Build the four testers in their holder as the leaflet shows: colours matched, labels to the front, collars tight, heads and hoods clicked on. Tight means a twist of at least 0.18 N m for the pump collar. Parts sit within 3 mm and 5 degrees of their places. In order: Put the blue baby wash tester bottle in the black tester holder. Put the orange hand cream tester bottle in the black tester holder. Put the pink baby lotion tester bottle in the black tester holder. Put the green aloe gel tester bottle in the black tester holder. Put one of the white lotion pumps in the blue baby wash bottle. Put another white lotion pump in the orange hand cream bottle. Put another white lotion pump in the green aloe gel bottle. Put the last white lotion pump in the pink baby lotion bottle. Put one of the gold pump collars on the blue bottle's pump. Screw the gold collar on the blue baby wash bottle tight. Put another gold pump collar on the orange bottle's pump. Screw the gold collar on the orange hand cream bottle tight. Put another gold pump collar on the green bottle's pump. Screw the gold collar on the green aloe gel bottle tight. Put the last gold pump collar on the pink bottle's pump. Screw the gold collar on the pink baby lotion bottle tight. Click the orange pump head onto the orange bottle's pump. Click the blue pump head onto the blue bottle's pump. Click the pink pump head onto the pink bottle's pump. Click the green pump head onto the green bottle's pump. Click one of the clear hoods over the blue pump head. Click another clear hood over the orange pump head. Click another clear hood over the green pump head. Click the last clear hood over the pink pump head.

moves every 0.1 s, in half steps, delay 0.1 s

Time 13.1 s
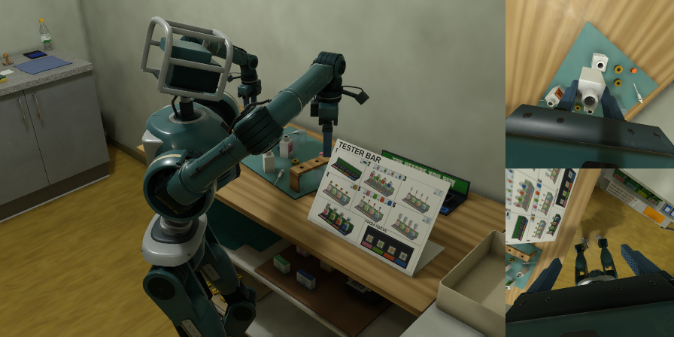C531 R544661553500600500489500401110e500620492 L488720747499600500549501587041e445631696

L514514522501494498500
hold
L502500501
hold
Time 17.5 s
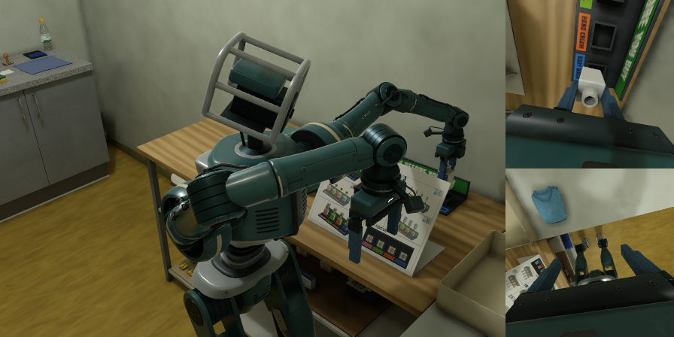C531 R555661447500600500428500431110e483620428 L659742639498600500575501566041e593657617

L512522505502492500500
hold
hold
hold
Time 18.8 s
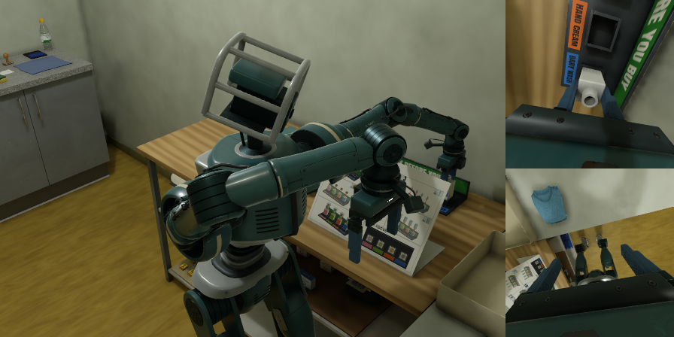C531 R555661447500600500428500431110e483620428 L661753641499600501571501570041e598668614

L500506500
L500502500
hold
hold
L500500500500502500511
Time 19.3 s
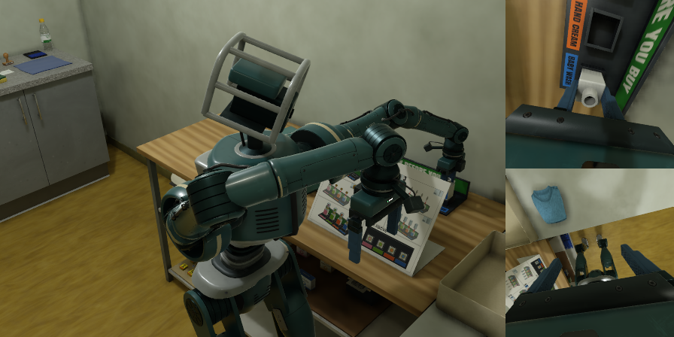C531 R555661447500600500428500431110e483620428 L661755641499600501571501570041e599670614

hold
L500500500500500500500
hold
hold
hold
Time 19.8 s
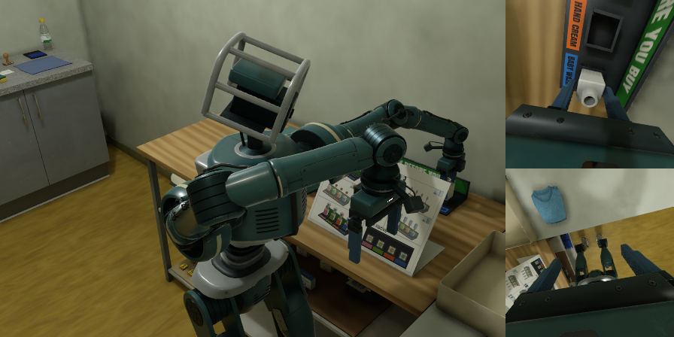C531 R555661447500600500428500431110e483620428 L661755641499600501572501570052e599670614

L500476500
L498452500500504500504
L492442502497524497500
L485446500493546496500
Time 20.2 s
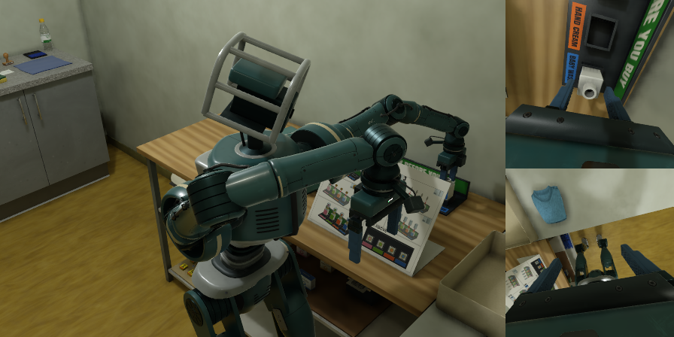C531 R555661447500600500428500431110e483620428 L661748641499600501574500567056e597666615

L471452501490566494500
L457460500488578495500
L449468502484582496500
L447476503483584498500
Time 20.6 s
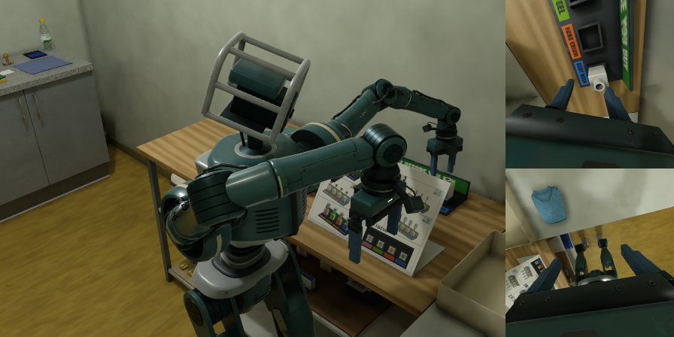C531 R555661447500600500428500431110e483620428 L654738641501600492598501522056e590655619

L445482503486584501500
L443486502486584503500
L439486505485584506500
L434488506485584508500
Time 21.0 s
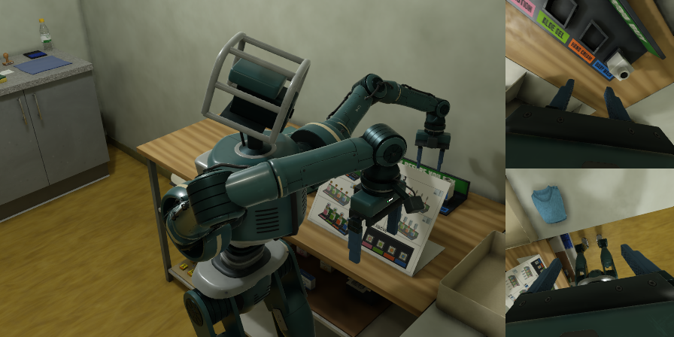C531 R555661447500600500428500431110e483620428 L642735642491598483592502460056e583652623

L432492507486576510500
L432496509488562511500
L444508508492538510500
L458518504496514507500
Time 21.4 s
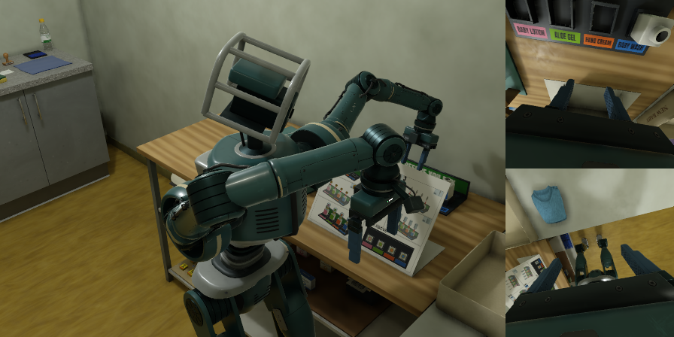C531 R555661447500600500428500431110e483620428 L627733644474595483559502420056e579651626

L478514501
hold
hold
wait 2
B495500505
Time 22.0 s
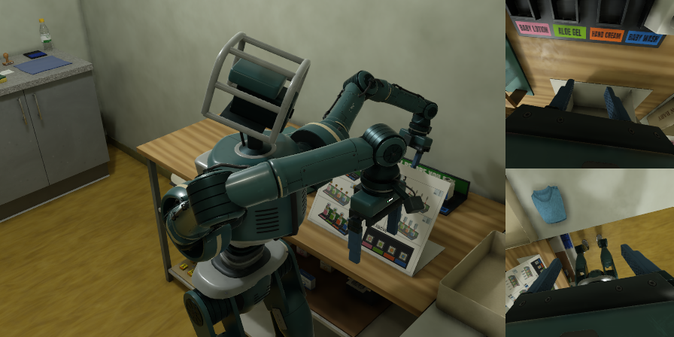C531 R555661447500600500428500431110e483620428 L623735645471594482557502418056e577651626

B483501519
B468502536
B458502547
B457501547
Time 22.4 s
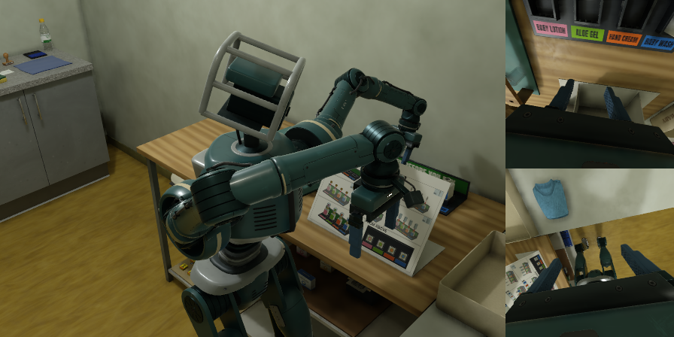C531 R555662455500600500432500427110e484620433 L613735656472594481562503421056e567651636

B467501536
B483501519
L504500496500500500500 B490502512
B481504523
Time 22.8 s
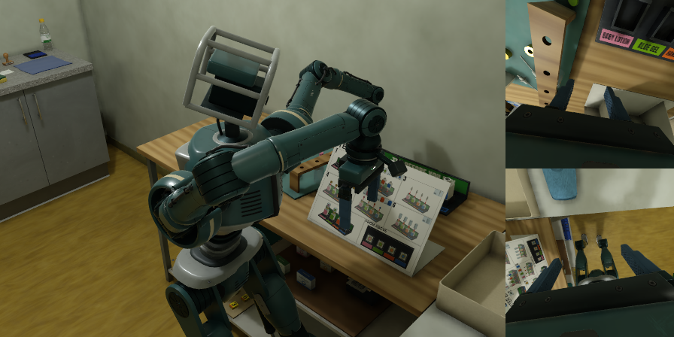C531 R552661474501600500440500420110e485620444 L588735680475594477570502428056e545651654

B467507539
L492500508 B458509548
B460509545
B472506532
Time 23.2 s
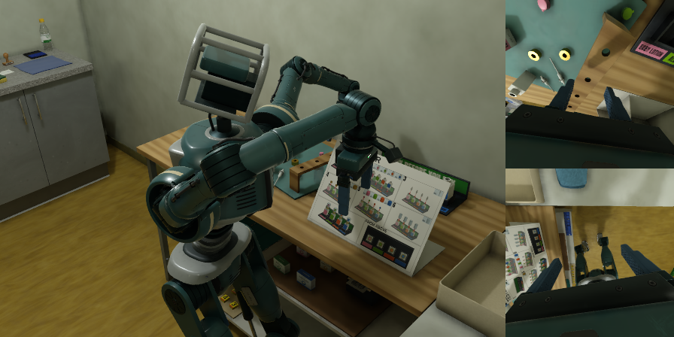C531 R551661492500600500449500414110e487620454 L565735700477594475577502436056e525651670

B489502513
hold
hold
hold
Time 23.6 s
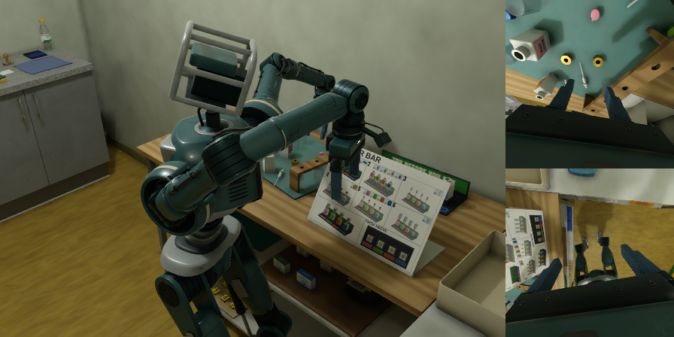C531 R549661501500600500454500411110e487620461 L551735710479594473580501441056e513651678

hold
hold
hold
hold
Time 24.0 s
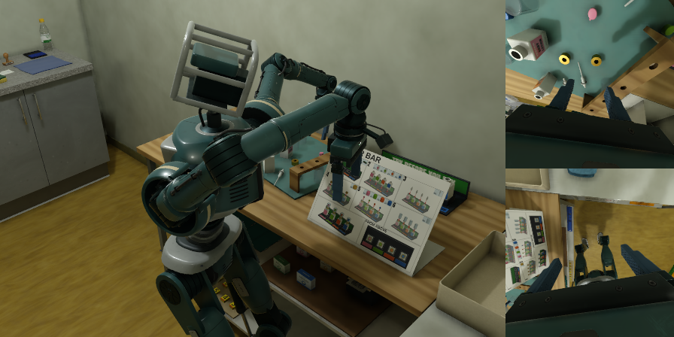C531 R549661501500600500453500411110e487620460 L551735710479594474580502440056e514651678

hold
L478504496496512502500
L453508490494524506500
L431512489489540511500
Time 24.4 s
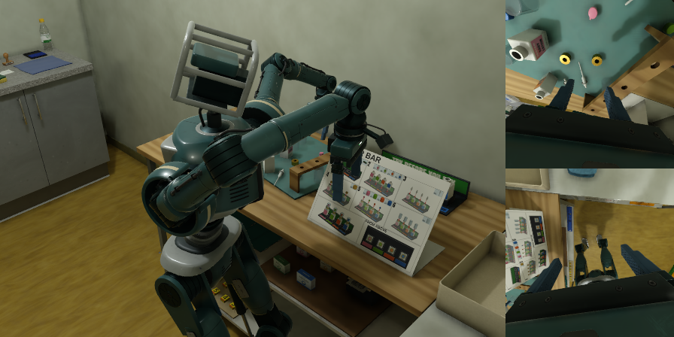C531 R549661501500600500453500411110e487620460 L550736710477594473578501438056e513651678

L417514487487556517500
L409514487484566521500
L407512487486566525500
L411512489490558525500
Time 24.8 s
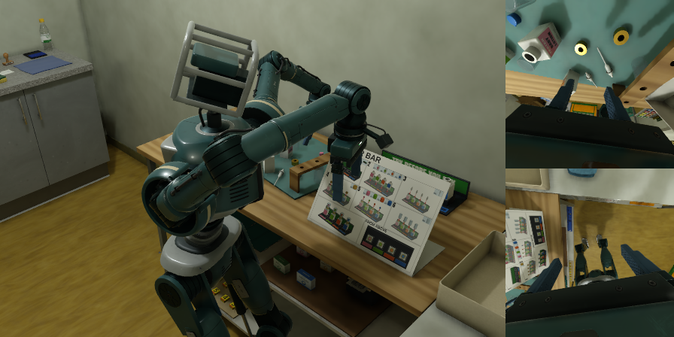C531 R549661501500600500453500411110e487620460 L532738707457587478549502413056e510648678

L418512492494546522500
L434510493495526516500
L454506492497508510500
L476504496
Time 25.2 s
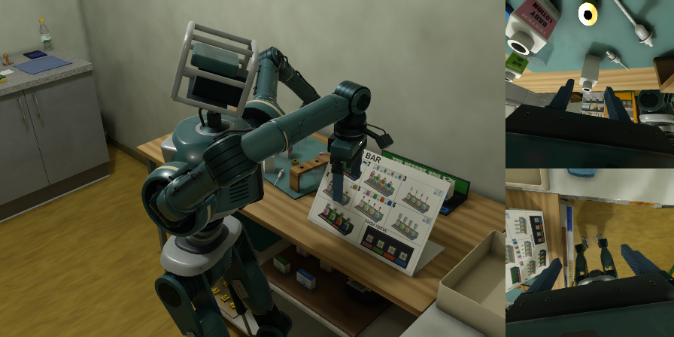C531 R549661501500600500453500411110e487620460 L515741706438578491516501401056e508645677

L492502497500500502500
hold
hold
hold
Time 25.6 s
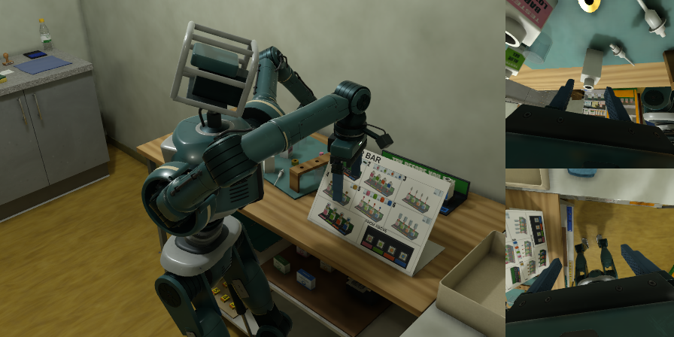C531 R549661501500600500453500411110e487620460 L512741705436576491515501401056e508644677

L488512497
L476526494500500502500
L470536494
L470538494
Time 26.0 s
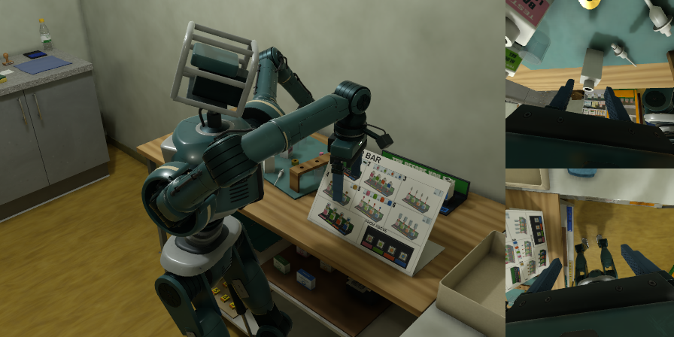C531 R549661501500600500453500411110e487620460 L509744704435576491515501401056e508645677

L472534494
L478526496
L486516499
L492510499
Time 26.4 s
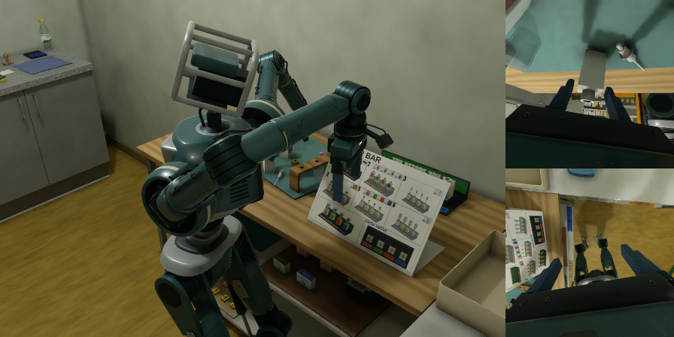C531 R549661501500600500453500411110e487620460 L503751704435576491515501401056e509648678

hold
L500502500
L500500500500500500460
L500500500500500500460
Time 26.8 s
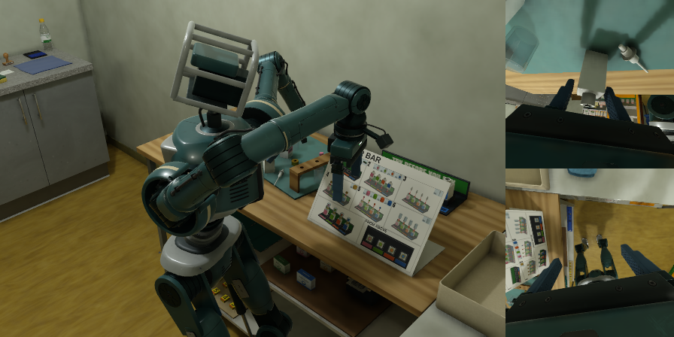C531 R549661501500600500453500411110e487620460 L502753703435576491515501401056e509649678

L500500500500500500460
L500500500500500500460
L500500500500500500490
L500500500500500500490
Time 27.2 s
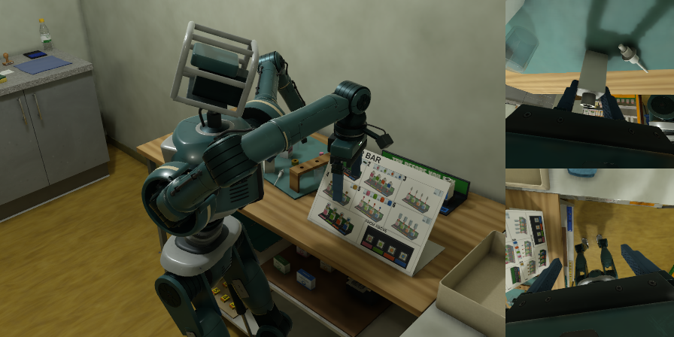C531 R549661501500600500453500411110e487620460 L502753703435576491515501401041e509649678

L500500500500500500490
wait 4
L500480500
L500458500
L502440498500492500500
L508428495500482500500
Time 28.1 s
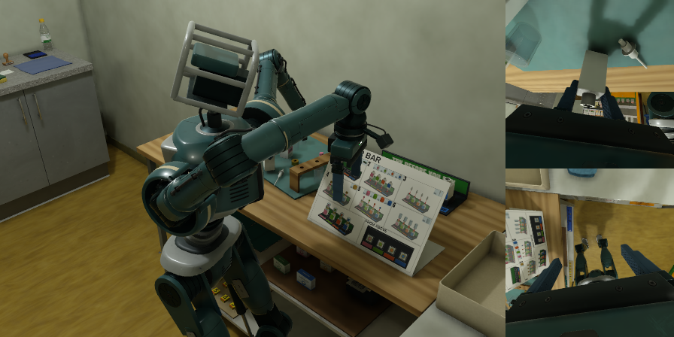C531 R549661501500600500453500411110e487620460 L502750704435576491515501401041e507645677

L523410488500472500500
L544396481500466500500
L572408472500460500500
L599428464500454502500
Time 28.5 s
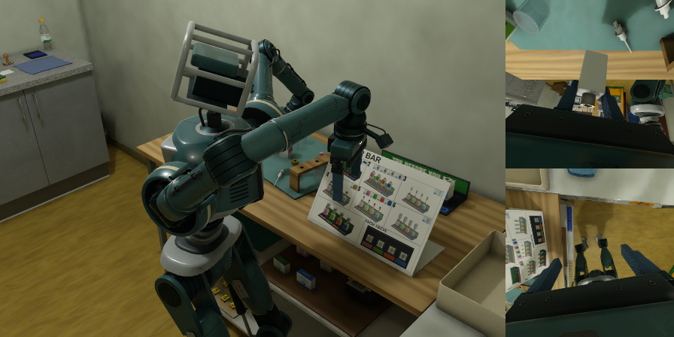C531 R549661501500600500453500411110e487620460 L508729701439576480533502406041e502636673

L616460459498450502500
L626486456498448500500
L632506454498444500500
L632518454500442500500
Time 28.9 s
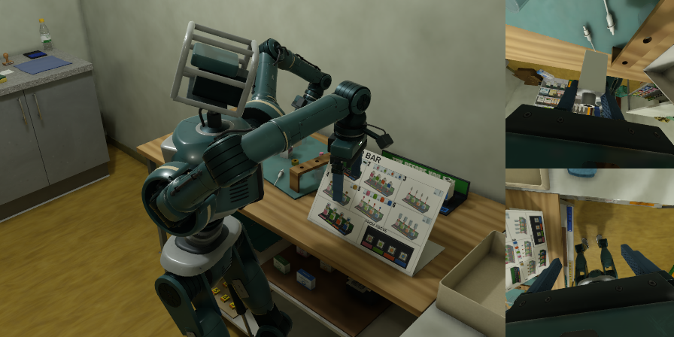C531 R549661501500600500453500411110e487620460 L531719692450576459565502424041e509638674

L632524456500442500500
L632526458500442498500e535554513
L634526458500440498500e523562514
L634524458500440500500e521564512
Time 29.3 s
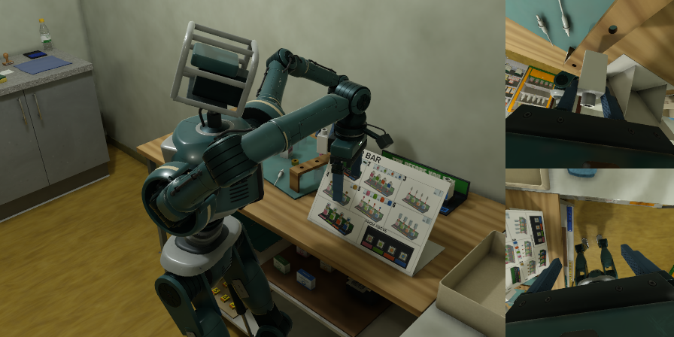C531 R549661501500600500453500411110e487620460 L559724682471577443591502458041e519648676

L633524460500440500500e521562508
L637526461500440498500
L635526460500442498500
L633526462500444498500
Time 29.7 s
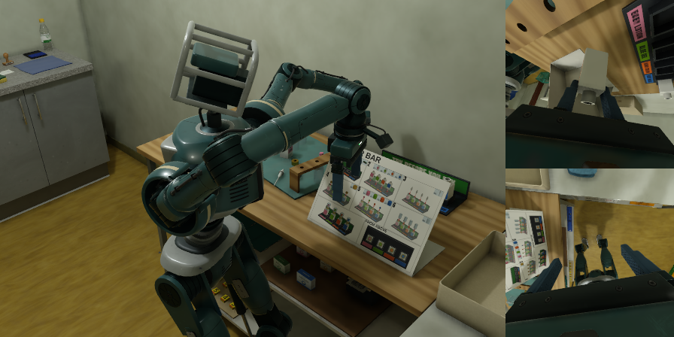C531 R549661501500600500454500411110e487620460 L588729673499577436600502501041e525661678

L633526464500446500500
L635526464500446500500
L633528464502450498500
L627528466502454498500
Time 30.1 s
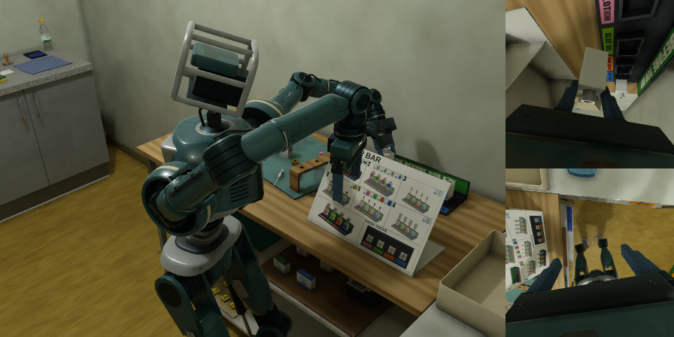C531 R549661501500600500453500411110e487620460 L616734664524577441592502540041e536668674

L617530469500460498500
L600532474500468498500
L574532482502478498500
L549530488502484498500
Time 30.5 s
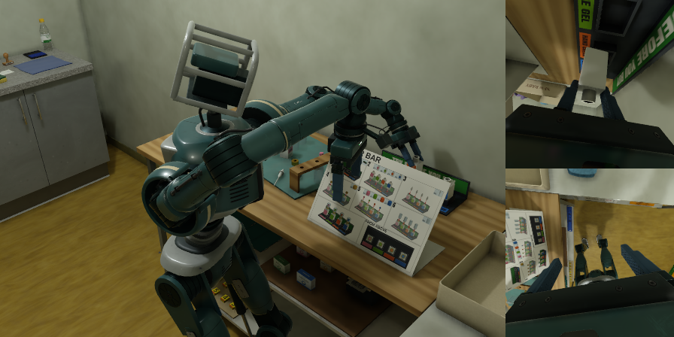C531 R549661501500600500453500411110e487620460 L641741657540577450577501564041e548678666

L525518494
L508508497
hold
hold
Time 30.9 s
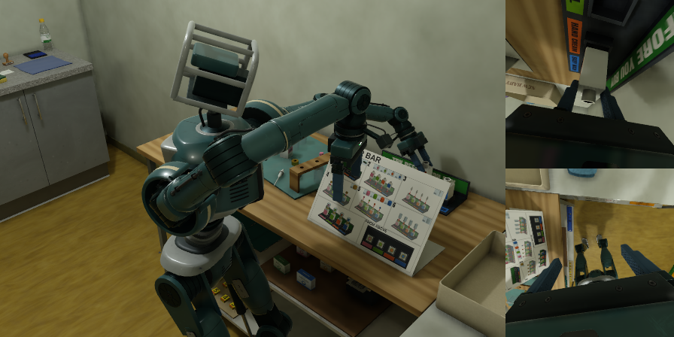C531 R549661501500600500453500411110e487620460 L647745656544577454572500569041e553682661

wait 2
L500500500498498500500
L500504500498498498500
L500514500
L500524500
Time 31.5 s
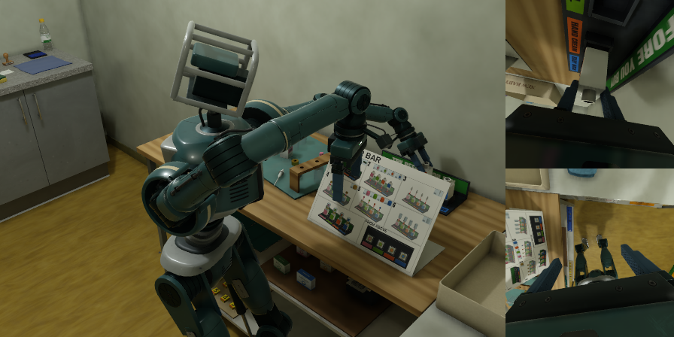C531 R549661501500600500453500411110e487620460 L647745655545577454571500570041e553682662

L500528498
L500528500
L500520500
L500514500
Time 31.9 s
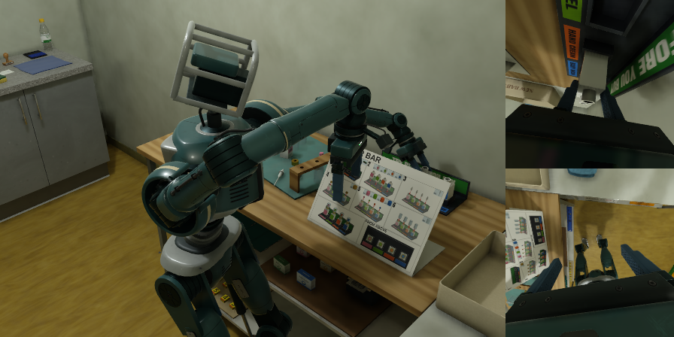C531 R549661501500600500453500411110e487620460 L647751655545576454571500570041e554685660

hold
L500502500
hold
hold
L500500500500500500511
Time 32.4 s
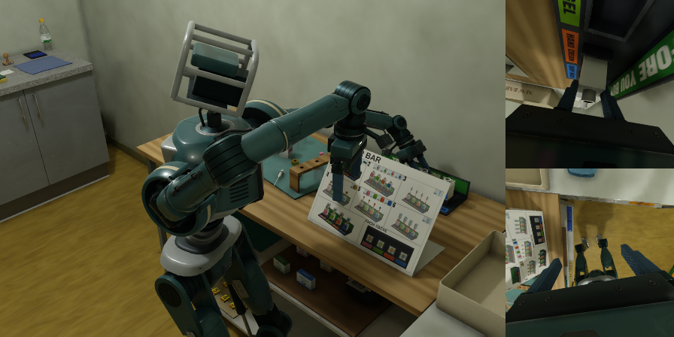C531 R549661501500600500453500411110e487620460 L647753655545576454571500570041e554686659

hold
hold
hold
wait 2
L500480500
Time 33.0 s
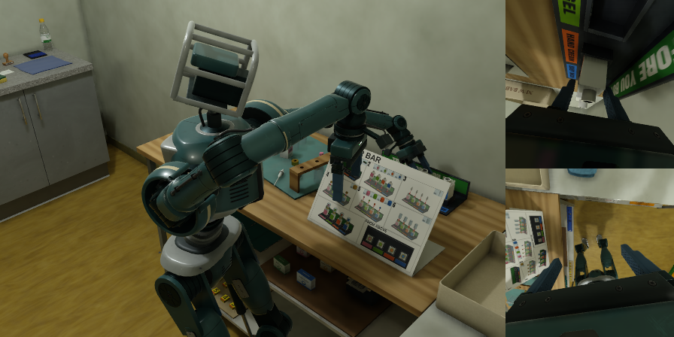C531 R549661501500600500453500411110e487620460 L647753655545576454571500570052e554686659

L496460502500500500504
L481448511
L460450523502502502500
L429458541504508504500
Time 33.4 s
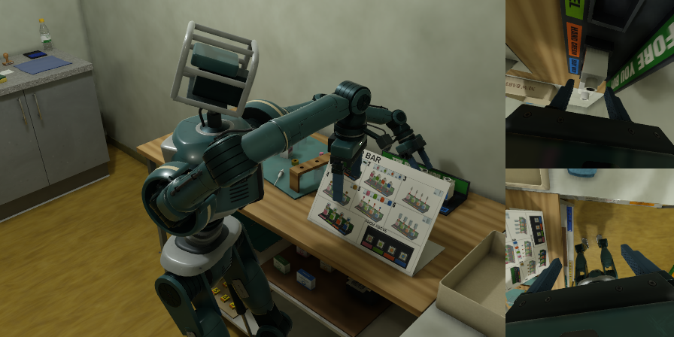C531 R549661501500600500453500411110e487620460 L646747656545576454571500570056e551682663

L401470555506518506500
L385480561508540507500
L379488563508564507500
L379496563508578505500
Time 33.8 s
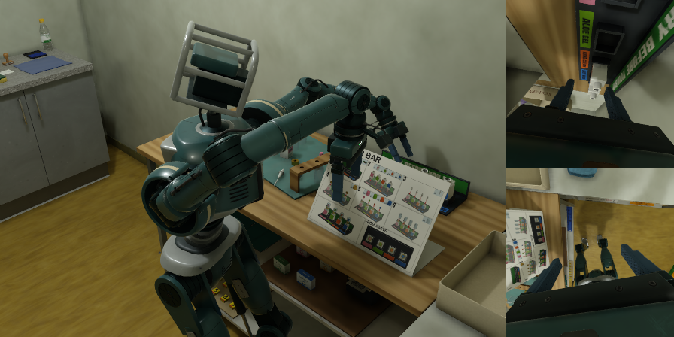C531 R549661501500600500453500411110e487620460 L626738668535580452581500558056e539671672

L379500561508584505500
L381502561510588503500
L387502559510588501500
L393502558510586501500
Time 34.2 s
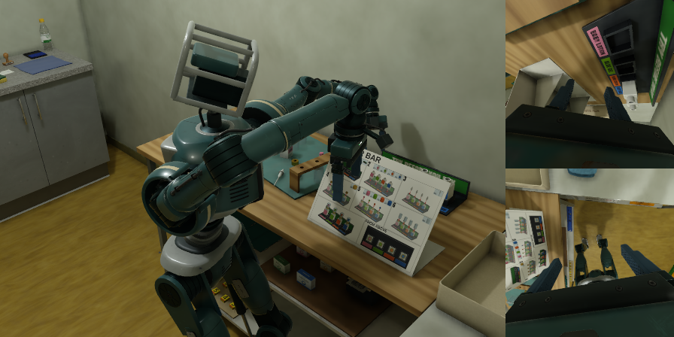C531 R549661501500600500453500411110e487620460 L601737682501584446600500502056e539671672

L395502560510588499500
L397500562508588497500e471478516
L401500560506586496500
L403502563506586494500
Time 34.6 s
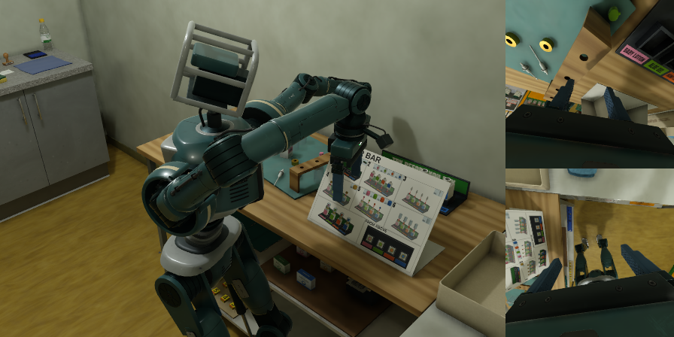C531 R549661501500600500453500411110e487620460 L578737695471588462581501441056e535668674

L401500564506586494500
L401500566505586492500
L403500567503586492500
L398502570501586492500
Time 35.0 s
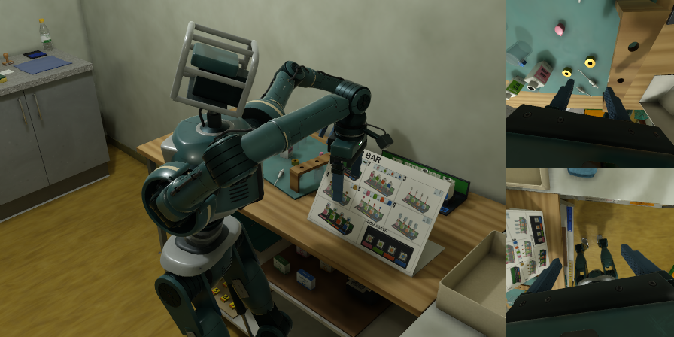C531 R549661501500600500453500411110e487620460 L557737710459590489529501404056e523657677

L398504570501582492500
L405508565499570492500
L415512556498558494500
L439518541498542496500
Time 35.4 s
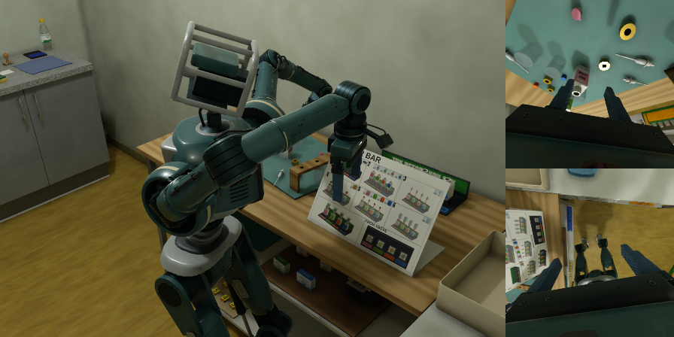C531 R549661501500600500453500411110e487620460 L535738725464593512469500405056e506647678

L460522525498528498500
L481514513500514500500
L494504504
hold
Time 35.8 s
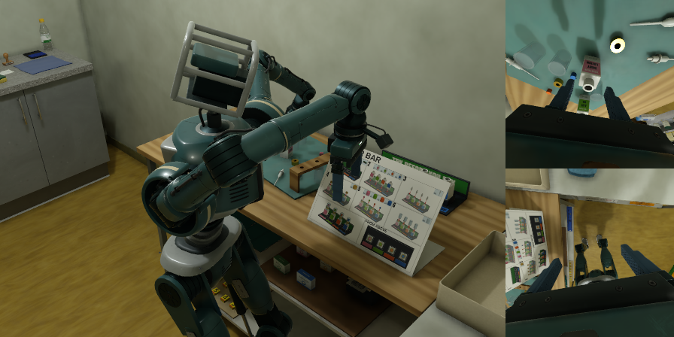C531 R549661501500600500453500411110e487620460 L526742731470593519448500415056e498647678

hold
hold
L491528507
L483554513
L485552511500502500500
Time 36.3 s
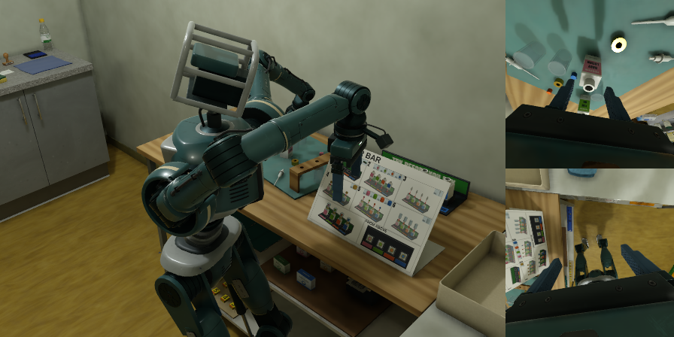C531 R549661501500600500453500411110e487620460 L525744732469593519448500415056e499649678

L490534505
L494520504
L496512502
L498506502
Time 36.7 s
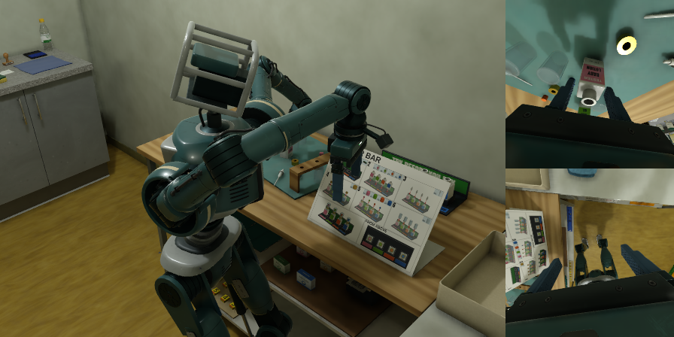C531 R549661501500600500453500411110e487620460 L522752734469593519447500415056e500654680

hold
hold
L500500498500500500460
L500500500500500500460
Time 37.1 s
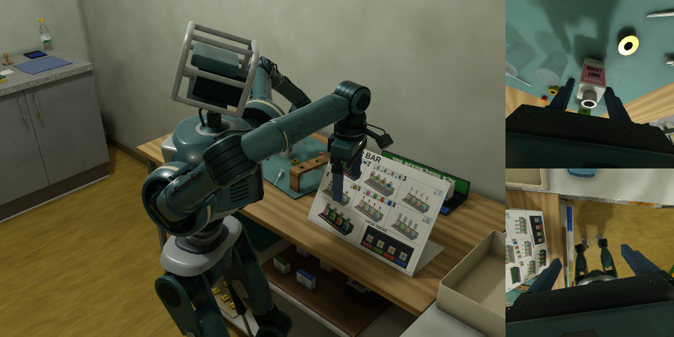C531 R549661501500600500453500411110e487620460 L522753734469593519447500415056e500654680

L500500500500500500460
L500500500500500500460
L500500500500500500490
L500500500500500500490
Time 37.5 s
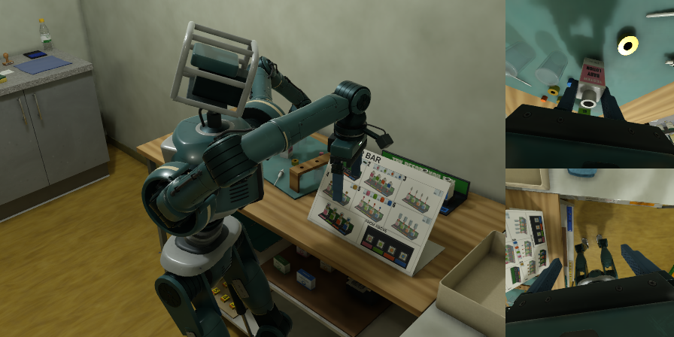C531 R549661501500600500453500411110e487620460 L522753734469593519447500415041e500654680

L500500500500500500490
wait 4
L500480500
L502460498
L508442497500508500500
L521434492500520500500
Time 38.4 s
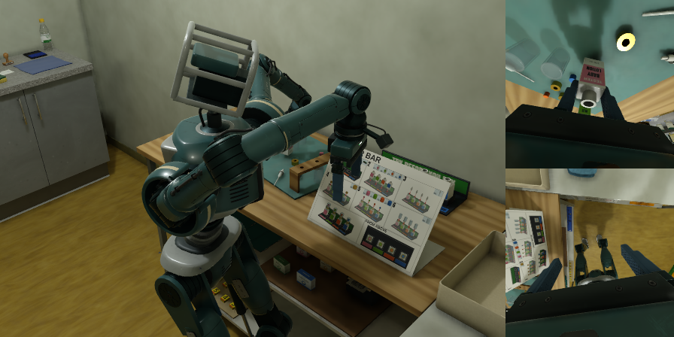C531 R549661501500600500453500411110e487620460 L522748734470593520447500416041e499651679

L550428480500532500500
L579428466500540500500
L598440457500548500500
L610454452498556500500
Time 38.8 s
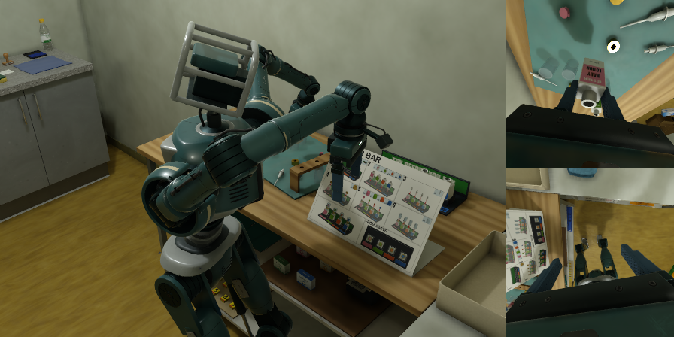C531 R549661501500600500453500411110e487620460 L535732728476593527427500432041e496642676

L616468451498560500500
L620476449500562500500
L622480447500564500500
L620482447500564500500
